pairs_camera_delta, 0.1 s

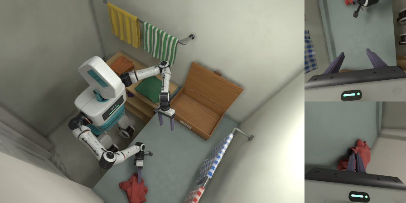R -93 588 1353, 0 100 9, 5 9 -99, 4. L 107 182 1345, 10 82 57, -76 -31 58, 90. Base. Camera 2303, 5 -51 -86

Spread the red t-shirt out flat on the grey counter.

R: position x=+1 y=-1 z=-2 grip=-4 | base forward=+0 left=+0 turn_left=+0.0
